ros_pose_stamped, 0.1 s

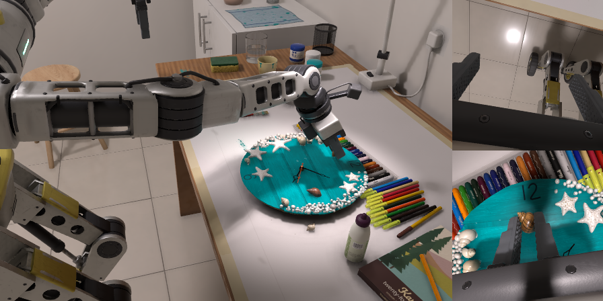R 711 -127 64, 50 -2 -87, -5 -100 0, 17. L 345 318 238, 0 0 -100, 0 -100 0, 110. Camera 281 -778 589, 21 79 -58, 96 -26 -1
right_pose: {position: {x: 0.7108, y: -0.1273, z: 0.0640}, orientation: {x: 0.966, y: -0.022, z: 0.258, w: 0.007}}
right_gripper: {position: 0.0172}
left_pose: {position: {x: 0.3455, y: 0.3180, z: 0.2380}, orientation: {x: 1.000, y: 0.001, z: 0.000, w: 0.000}}
left_gripper: {position: 0.1100}

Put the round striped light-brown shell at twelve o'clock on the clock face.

right_pose: {position: {x: 0.7158, y: -0.1318, z: 0.0450}, orientation: {x: 0.965, y: -0.020, z: 0.260, w: 0.008}}
right_gripper: {position: 0.0133}
left_pose: {position: {x: 0.3455, y: 0.3181, z: 0.2380}, orientation: {x: 1.000, y: 0.001, z: 0.000, w: 0.000}}
